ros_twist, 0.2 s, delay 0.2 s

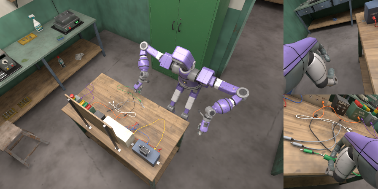R 342 -382 882, 5 11 -99, 91 -42 0, 0, tips 18 36 105, 19 56 107, 7 44 65, -10 41 57. L 422 351 943, 10 -22 -97, -91 -42 0, 11, tips 17 -28 106, 18 -66 108, 7 -43 74, -10 -40 66. Base. Camera 1166 427 2427, -43 -40 -81, -60 80 -8

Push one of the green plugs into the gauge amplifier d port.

right_twist: {linear: {x: -0.002, y: -0.002, z: 0.002}, angular: {x: 0.00, y: 0.00, z: 0.00}}
right_gripper: {position: 0.000}
right_thumb: {thumb_x: 0.000, thumb_y: 0.000, thumb_z: 0.000}
right_index: {index_x: 0.000, index_y: 0.000, index_z: 0.000}
right_middle: {middle_x: 0.000, middle_y: 0.000, middle_z: 0.000}
right_ring: {ring_x: 0.000, ring_y: 0.000, ring_z: 0.000}
left_twist: {linear: {x: 0.000, y: 0.000, z: 0.000}, angular: {x: 0.00, y: 0.00, z: 0.00}}
left_gripper: {position: 0.011}
left_thumb: {thumb_x: 0.000, thumb_y: 0.000, thumb_z: 0.000}
left_index: {index_x: 0.000, index_y: 0.000, index_z: 0.000}
left_middle: {middle_x: 0.000, middle_y: 0.000, middle_z: 0.000}
left_ring: {ring_x: 0.000, ring_y: 0.000, ring_z: 0.000}
cmd_vel: {linear: {x: 0.000, y: 0.000}, angular: {z: 0.00}}
